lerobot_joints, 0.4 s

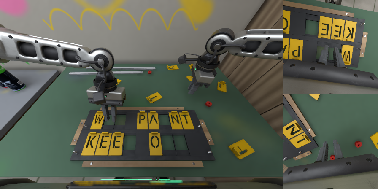R joints 107 54 -111 110 -82 80 -24, 418 -231 73, 0 1 -100, 98 -21 -1, 17. L joints 104 35 -110 119 -63 81 -110, 282 117 64, -39 4 -92, 10 99 0, 17. Torso joints 386. Base. Head 0 50. Camera 117 0 395, 65 0 -76, 0 -100 0
{"right_j1.pos": 107.1, "right_j2.pos": 53.6, "right_j3.pos": -111.0, "right_j4.pos": 110.1, "right_j5.pos": -82.5, "right_j6.pos": 79.7, "right_j7.pos": -23.8, "right_grip.pos": 15, "left_j1.pos": 103.9, "left_j2.pos": 35.3, "left_j3.pos": -110.3, "left_j4.pos": 118.6, "left_j5.pos": -63.2, "left_j6.pos": 81.2, "left_j7.pos": -109.9, "left_grip.pos": 15, "t1.pos": 386.4, "forward.pos": 0.0, "left.pos": 0.0, "turn_left.pos": 0.0, "pan.pos": -0.1, "tilt.pos": 49.7}

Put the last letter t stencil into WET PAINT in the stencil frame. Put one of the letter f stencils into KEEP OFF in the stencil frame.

{"right_j1.pos": 106.2, "right_j2.pos": 59.3, "right_j3.pos": -112.3, "right_j4.pos": 92.1, "right_j5.pos": -82.2, "right_j6.pos": 81.4, "right_j7.pos": -39.8, "right_grip.pos": 15, "left_j1.pos": 108.7, "left_j2.pos": 37.0, "left_j3.pos": -113.8, "left_j4.pos": 120.8, "left_j5.pos": -67.5, "left_j6.pos": 62.7, "left_j7.pos": -60.0, "left_grip.pos": 15, "t1.pos": 386.6, "forward.pos": 0.1, "left.pos": 0.0, "turn_left.pos": 0.0, "pan.pos": -0.1, "tilt.pos": 49.7}
